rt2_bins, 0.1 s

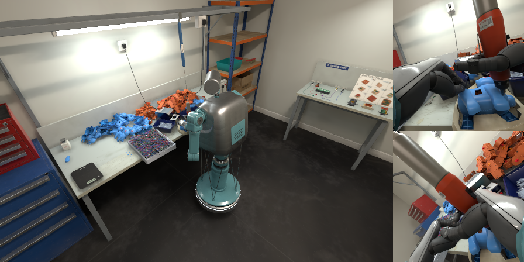R 445 29 137, -1 100 0, 100 1 1, 14, tips 25 4 123, 19 35 106, 7 31 74. L 454 55 85, 62 -34 -70, -78 -37 -51, 0, tips 14 -44 123, 22 -50 126, 4 -49 125. Base. Camera -718 1027 1110, 57 -57 -59, -71 -70 -1

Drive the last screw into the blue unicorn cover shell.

0 128 128 127 128 128 128 215 128 128 128 128 128 128 128 128 128 128 128 128 128 128 128 255 128 128 128 128 128 128 128 128 128 128 128 128
